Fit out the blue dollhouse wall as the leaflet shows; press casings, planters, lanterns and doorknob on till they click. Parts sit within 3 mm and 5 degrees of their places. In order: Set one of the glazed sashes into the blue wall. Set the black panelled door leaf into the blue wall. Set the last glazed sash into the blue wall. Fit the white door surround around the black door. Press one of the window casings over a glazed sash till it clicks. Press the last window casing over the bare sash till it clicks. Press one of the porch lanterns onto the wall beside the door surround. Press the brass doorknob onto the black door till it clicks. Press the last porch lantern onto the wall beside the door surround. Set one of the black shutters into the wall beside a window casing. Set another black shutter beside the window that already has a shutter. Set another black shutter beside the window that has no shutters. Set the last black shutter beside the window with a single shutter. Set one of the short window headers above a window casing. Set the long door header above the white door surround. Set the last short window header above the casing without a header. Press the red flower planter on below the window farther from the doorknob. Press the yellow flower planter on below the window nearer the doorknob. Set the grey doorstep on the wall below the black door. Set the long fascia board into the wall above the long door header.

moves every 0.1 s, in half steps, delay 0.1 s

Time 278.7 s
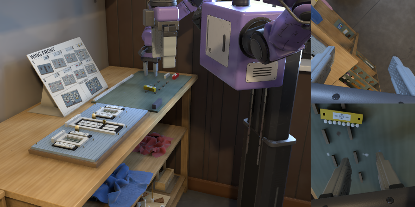C522 R495635689500600500407500536044e561531677 L505555455500600500524500403094e582515424

R568498618e524498496
R567498616e518502498
R562500607
R557500594
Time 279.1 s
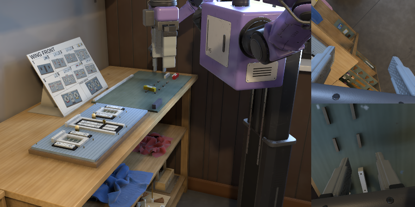C522 R507635710500600500407500536044e566530676 L505555455500600500524500403094e582515424

R547500577
R537500561
R523500541
hold
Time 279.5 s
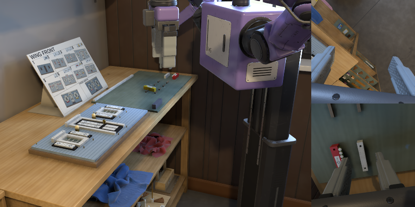C522 R515635723500600500407500536044e567533677 L505555455500600500524500403094e582515424

hold
hold
R500518500500500500484
R500534500
